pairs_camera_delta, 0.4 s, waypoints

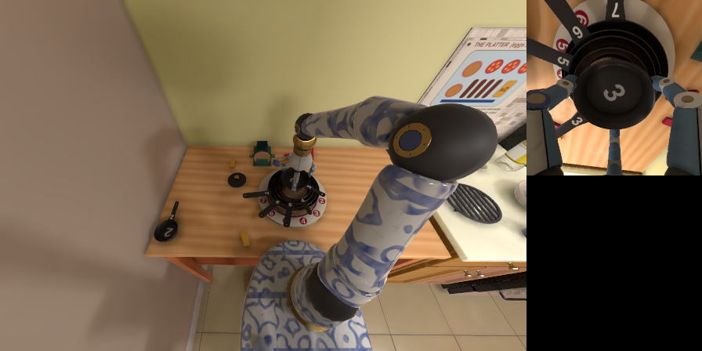R 133 9 716, 1 61 79, 26 -76 59, 106, tips 0 -64 147, 53 32 147, -49 29 147. Base. Head 0 52. Camera 707, 0 -62 -78

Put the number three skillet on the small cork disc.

position x=+0 y=+1 z=+1 rotation rx=+0.0 ry=-0.3 rz=-0.2 grip=-15 thumb thumb_x=+0 thumb_y=+27 thumb_z=-1 index index_x=-35 index_y=-21 index_z=-5 middle middle_x=+34 middle_y=-21 middle_z=-7 | base forward=+0 left=+0 turn_left=+0.0
